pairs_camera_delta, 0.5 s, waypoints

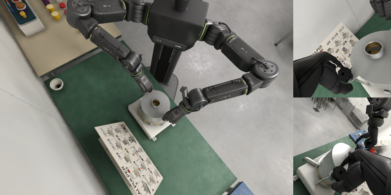R -5 -51 897, -10 35 93, 77 62 -15, 30, tips 12 9 104, 13 67 106, 5 37 58, -8 34 51, -18 33 46. L 114 100 847, -6 35 94, 86 -46 23, 29, tips 13 -11 105, 13 -67 105, 5 -38 53, -8 -34 48, -19 -34 43. Base. Camera 1844, 7 -36 -93

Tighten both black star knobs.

R: position x=+0 y=+1 z=-1 rotation rx=+4.8 ry=-19.9 rz=-56.2 grip=-3 thumb thumb_x=+1 thumb_y=+3 thumb_z=+0 index index_x=+0 index_y=+1 index_z=+0 middle middle_x=+0 middle_y=+0 middle_z=+4 ring ring_x=+0 ring_y=+0 ring_z=+4 little little_x=+0 little_y=+0 little_z=+2 | L: position x=-2 y=+1 z=-1 rotation rx=+2.9 ry=-18.4 rz=-47.3 grip=-2 thumb thumb_x=+0 thumb_y=-1 thumb_z=+0 index index_x=-1 index_y=+0 index_z=+0 middle middle_x=+0 middle_y=+1 middle_z=+9 ring ring_x=+0 ring_y=+1 ring_z=+5 little little_x=+1 little_y=+1 little_z=+6 | base forward=+0 left=+0 turn_left=+0.0
